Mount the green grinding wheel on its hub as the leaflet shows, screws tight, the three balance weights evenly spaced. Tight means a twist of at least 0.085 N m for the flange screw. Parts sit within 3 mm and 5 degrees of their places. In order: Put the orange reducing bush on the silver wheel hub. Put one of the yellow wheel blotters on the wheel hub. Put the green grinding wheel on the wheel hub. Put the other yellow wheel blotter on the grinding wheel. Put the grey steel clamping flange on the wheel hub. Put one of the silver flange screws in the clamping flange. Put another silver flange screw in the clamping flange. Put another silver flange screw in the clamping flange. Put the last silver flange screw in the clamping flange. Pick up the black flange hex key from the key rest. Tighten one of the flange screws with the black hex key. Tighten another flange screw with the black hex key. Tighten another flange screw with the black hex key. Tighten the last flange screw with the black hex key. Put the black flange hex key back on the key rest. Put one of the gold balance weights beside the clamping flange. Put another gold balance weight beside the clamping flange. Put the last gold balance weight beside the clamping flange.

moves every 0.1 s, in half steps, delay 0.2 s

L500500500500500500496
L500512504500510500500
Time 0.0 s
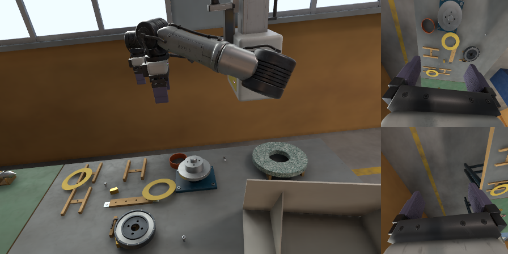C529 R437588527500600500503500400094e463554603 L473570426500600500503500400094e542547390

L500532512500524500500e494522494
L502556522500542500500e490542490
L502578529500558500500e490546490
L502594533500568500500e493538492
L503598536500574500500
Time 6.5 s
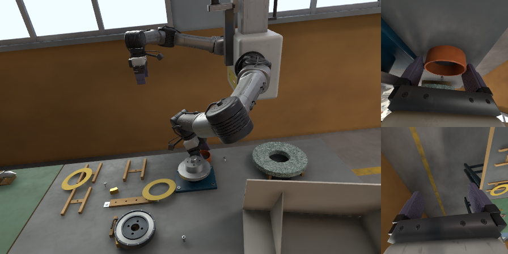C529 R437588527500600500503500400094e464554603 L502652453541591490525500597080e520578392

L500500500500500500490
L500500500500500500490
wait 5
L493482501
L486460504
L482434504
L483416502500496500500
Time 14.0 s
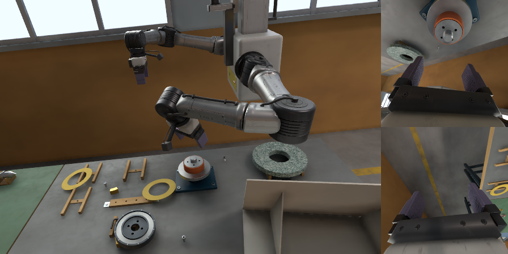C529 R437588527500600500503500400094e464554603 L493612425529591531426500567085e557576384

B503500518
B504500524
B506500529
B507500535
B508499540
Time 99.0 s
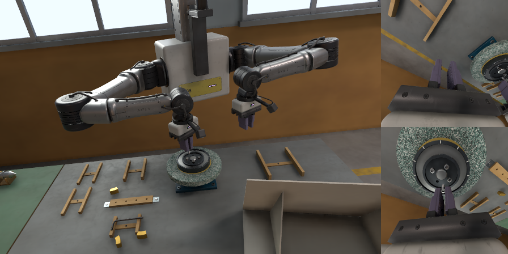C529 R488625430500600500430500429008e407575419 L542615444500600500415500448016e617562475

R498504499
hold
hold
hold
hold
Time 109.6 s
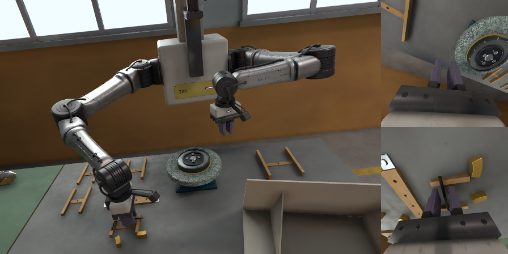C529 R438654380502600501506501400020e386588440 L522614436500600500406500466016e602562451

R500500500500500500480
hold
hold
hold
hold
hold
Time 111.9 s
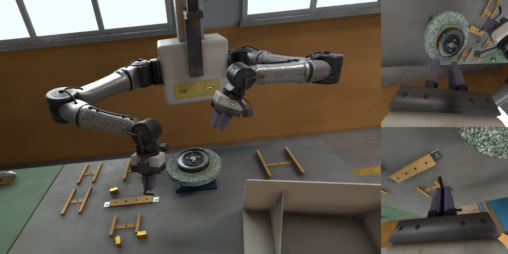C529 R457633394494595469599501485005e386575440 L513602427453588490414452482022e612570456

R553474536480416491500e479498518 L475490484495506525500
R552474538481416489500e475498520 L476496489497506521500
R552474538483416486500e476498519 L479502493498504517500e497520496
R551474540486416483500 L480510496500502509500e496512495
R553472541489416483500 L480514496
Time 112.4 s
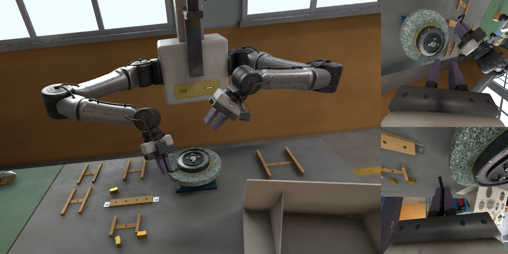C529 R471626403528587460581501559005e380573444 L507598422433573491427432490022e613578456

R552474542493418480500e496500503 L481520497500500500500
R549472543495420479500 L485514498
R542478539497428480500 L488514498
R538480535501436482500 L491514500
R524486522501458489500 L493508501
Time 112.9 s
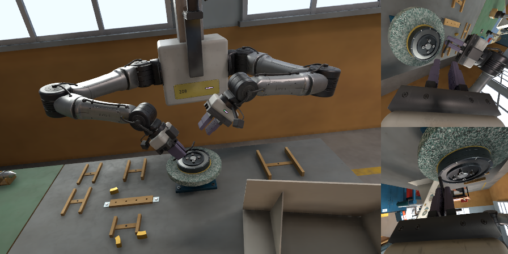C529 R485619415563577488518500598005e379574446 L502601421430570491430429491022e610580455

R510494510500482496500
hold
hold
hold
hold
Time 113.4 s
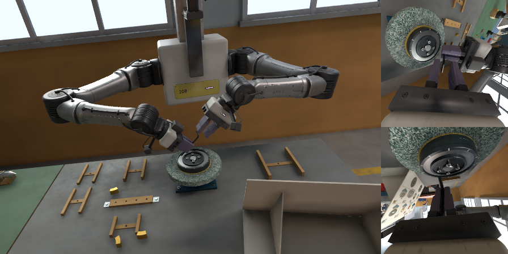C529 R490616420570571509487500599005e381578443 L500603421430571491430429491022e609581454

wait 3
L489512499501500498500
L480524496502500496500
L475528495
L479522497
L480520498
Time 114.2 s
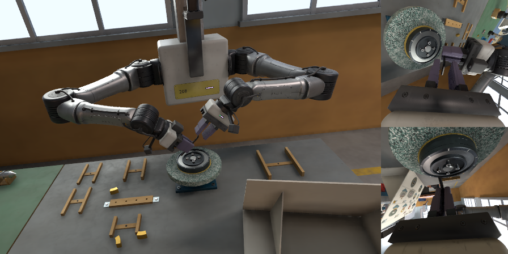C529 R490616420570571509487500599005e381578443 L498605421431572491429430490022e607582452

L483520498
L488512498
L496504500
hold
L502500501500500500478
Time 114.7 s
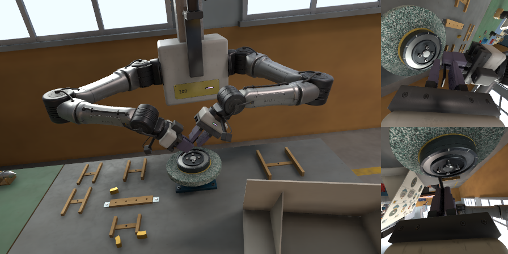C529 R490616420570571509487500599005e381578443 L493611420431572492429430490022e602585450

hold
hold
hold
hold
hold
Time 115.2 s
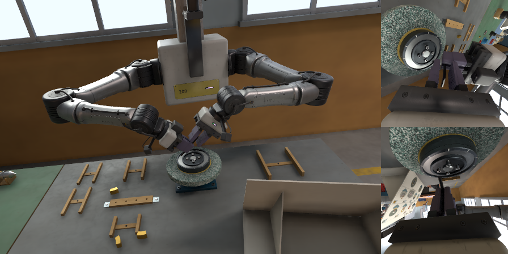C529 R490616420570571509487500599005e381578443 L493611420431572491429430490018e602585450

hold
hold
hold
hold
R500500500500500500514
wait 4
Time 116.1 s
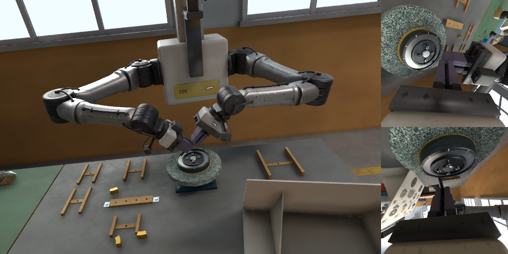C529 R490616420570571509487500599006e381578443 L493611420431572491429430490005e602585450

hold
R492492498
R477476496
R464464494
R462462495
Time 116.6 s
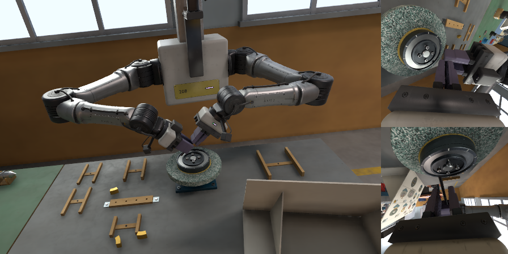C529 R489615419570571509487500599019e381577444 L493611420431572491429430490005e602585450

R472472496
R487488499
hold
R502500501
hold
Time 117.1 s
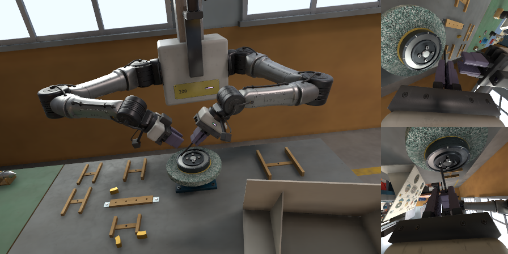C529 R482608418570571509487500599019e375575448 L493611420431572491429430490005e602585450

R489500499500500504500 L499498497501492498500
R469504494498500512500e490486510 L500494496501476494500
R446506491497500521500e483482518 L503494495503454490500e491482495
R428508490496500528500e478478524 L505496496505434487500
R415512489495500534500 L505498496509418484500
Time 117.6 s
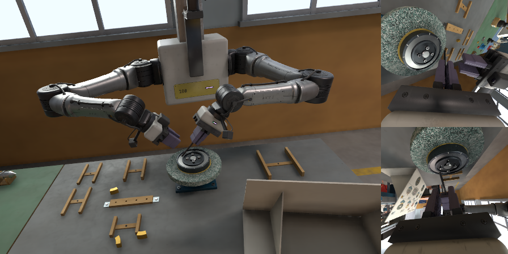C529 R478609418566575509487500599019e374574449 L494610419434574484429432481005e602583450

R402512487495500538500 L507494495511406483500
R391512486495500543500 L509496496515398485500
R385512485494500547500 L510496499518394487500
R385512485494500547500e480482528 L511496501521392491500
R390510485494500544500 L511494504522392494500
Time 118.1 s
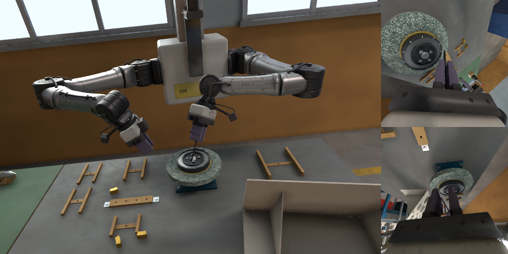C529 R453612415537593505487500599019e368570457 L496609418472584453460446426005e592575445

R399508485494500540500 L510496508523392499500e431470485
R419506489496500532500 L506496510523394504500e442440493
R443504491498500524500 L506494510523394508500e453438499
R471504495499500513500 L503494511520392513500e469450503
L500494512516392516500e485470503
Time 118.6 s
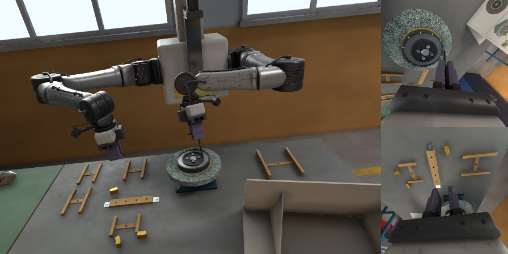C529 R427614411504600500487500599019e363567463 L498608420516593467543464417005e573566440

R500500500499500502500 L499494511513394518500e497492501
L497496510509394521500e507508499
L496496507504394523500e518512501
L496496507499396522500e526508503
L495500504496404520500
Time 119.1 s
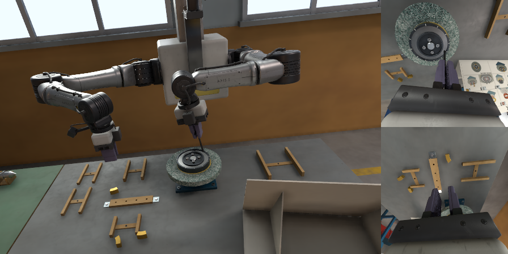C529 R425614411500600500487500599019e363567464 L498606423516599498598484489005e570560440

L496506503495416518500
L496514503495442513500
L499520502496470507500
L500516500499488502500
hold
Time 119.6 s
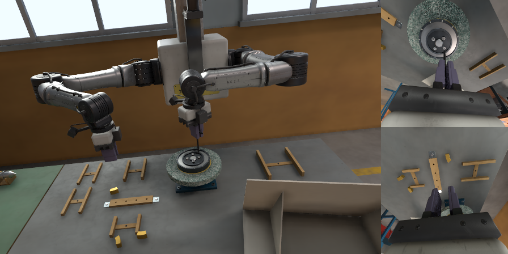C529 R425614411500600500487500599019e363567464 L497608424501600500582499557005e576562441

hold
L500500500
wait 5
L500510500500502500500
L500518500
L500518500500502500500
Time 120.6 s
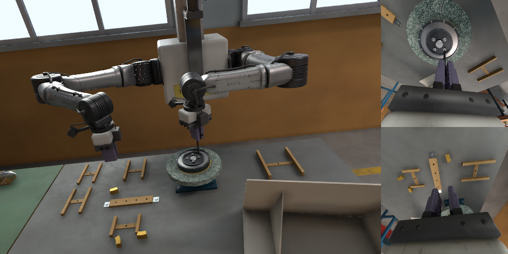C529 R425614411500600500487500599019e363567464 L497609424500600500580500560005e576564441

L500512500
L500508500
L500506500500502500500
L500502500500506500500
L500502500500518500500
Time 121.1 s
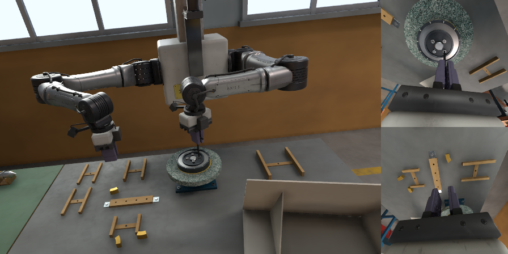C529 R425614411500600500487500599019e363567464 L497613423500600500581500558005e576566441

L500502500500554500500
L500502500500590500500
L500502500500608500500e498504499
L498502499500610500500
L497502501500612500500
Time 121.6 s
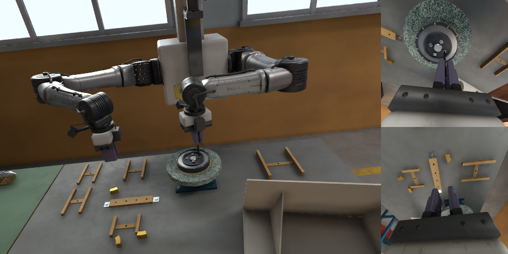C529 R425614411500600500487500599019e363567464 L497613423500600500599500515005e576567440

L499502502500612500500
L499502502500612500500
L499502502500612500500e500502500
L499502502500612500500
L499502502500612500500
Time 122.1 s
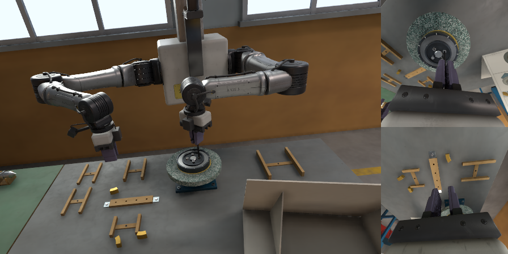C529 R425614411500600500487500599019e363567464 L496613424500600500572500430005e576569440

L499502502500612500500
L499502502500610500500
L500502500500612500500e500502500
L500502500500612500500
L502502501500612500500
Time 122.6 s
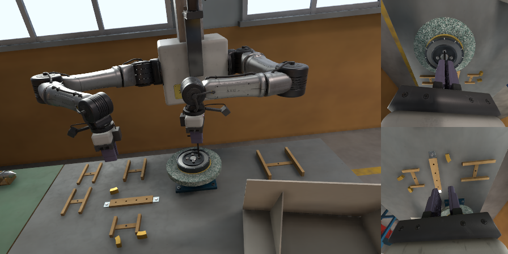C529 R425614411500600500487500599019e363567464 L496613424500600499478499403005e576571440

L501502503500612500500
L502502501500612500500
L502502501500610500500e500500500
L502502501500612500500
L500502500501612498500
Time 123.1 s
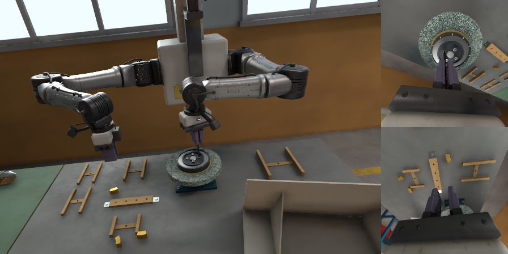C529 R425614411500600500487500599019e363567464 L496613424500600500402500479005e577573440

L500502500501612498500
L500502500500612500500
L502502501502612501500e500500500
L501502498502604501500
L500502500500566500500
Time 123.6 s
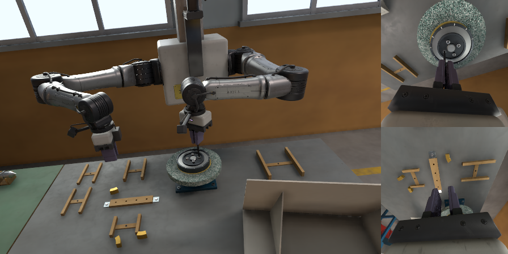C529 R425614411500600500487500599019e363567464 L497613424500600500431500573005e577574440

L500502500
L500502500500504500500
hold
hold
L500494500500488500500
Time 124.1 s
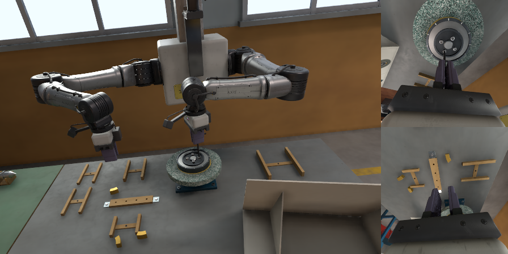C529 R425614411500600500487500599019e363567464 L497613424500600500465500594005e577574440

L500486500500472500500
L500486500500438500500
L499494502500404500500
L499500502500386500500
L499500502500382500500e502488501
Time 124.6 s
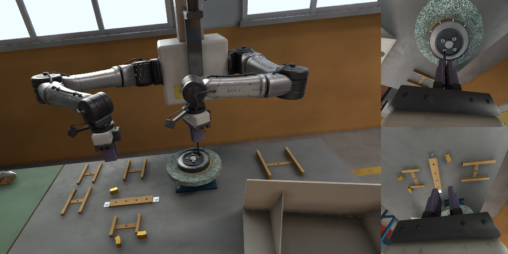C529 R425614411500600500487500599019e363567464 L497612424500600500445500583005e577573440

L500500500500382500500
L500498500498382499500
L498500499500382500500
L497500501500382500500e496490500
L498500499500380500500
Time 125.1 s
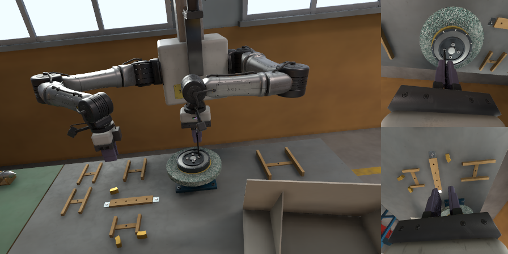C529 R425614411500600500487500599019e363567464 L497611424500600500402500481005e577571440

L500498500500382500500
L500500500500382500500
L498500499500382500500e497486501
L499500497500382500500
L501500498500382500500
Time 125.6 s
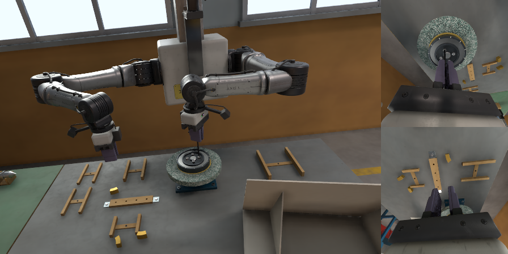C529 R425614411500600500487500599019e363567464 L496611424500600500461500408005e576570440

L501500498500380500500
L500500500500380500500e497486501
L500500500500382500500
L501500498500382500500
L501500498500382500500
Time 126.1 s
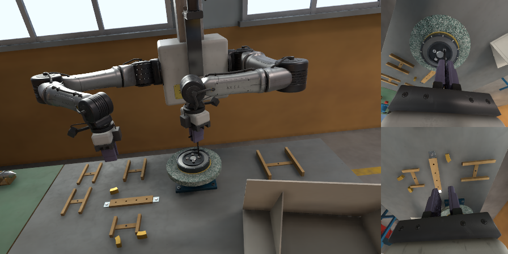C529 R425614411500600500487500599019e363567464 L496611424500600500572500430005e576566441

L500500500500382500500e499486502
L502500501498382499500
L502498501498382499500
L502498501499382502500
L500500500499388502500e501484503
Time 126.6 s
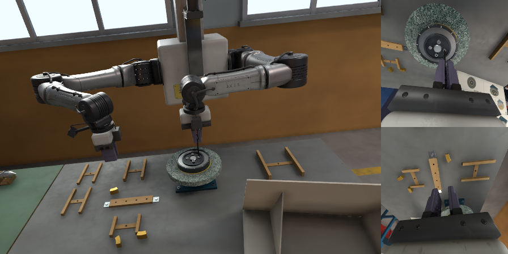C529 R425614411500600500487500599019e363567464 L496612424501600500598499520005e576563441

L501500498500428500500
L500500500500470500500
hold
hold
hold
